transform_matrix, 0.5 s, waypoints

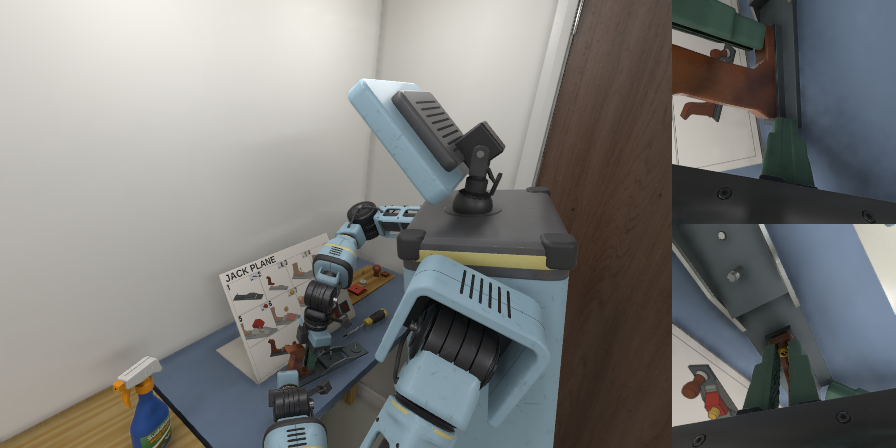R 360 -32 37, 7 11 -99, -74 67 2, 10. L 381 59 20, 45 -69 -57, -31 48 -82, 0. Base. Camera 20 701 760, 34 -87 -36, -92 -38 6
right matrix: -0.672 -0.738 0.071 0.360 -0.730 0.675 0.111 -0.032 -0.129 0.023 -0.991 0.037; gripper: 0.010
left matrix: -0.838 -0.314 0.445 0.381 -0.545 0.481 -0.687 0.059 0.001 -0.818 -0.575 0.020; gripper: 0.000
base: 0.000 0.000 0.000

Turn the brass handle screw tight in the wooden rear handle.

right matrix: -0.971 0.227 0.070 0.361 0.234 0.966 0.114 -0.032 -0.042 0.127 -0.991 0.037; gripper: 0.009
left matrix: -0.838 -0.318 0.443 0.380 -0.545 0.485 -0.684 0.059 0.003 -0.814 -0.580 0.017
